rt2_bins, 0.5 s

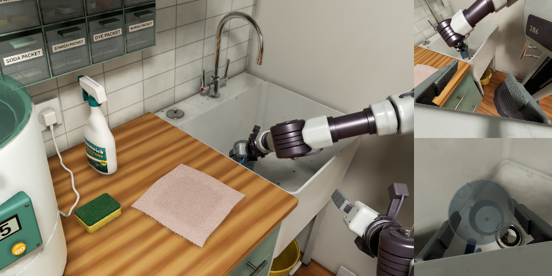R 428 -641 115, 5 -69 -72, -100 -7 0, 104. L 330 45 502, -21 -86 -46, -85 39 -35, 104. Camera 715 572 1048, -8 -81 -58, -100 6 7

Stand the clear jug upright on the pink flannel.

0 127 128 128 128 128 128 25 128 128 128 128 128 128 0
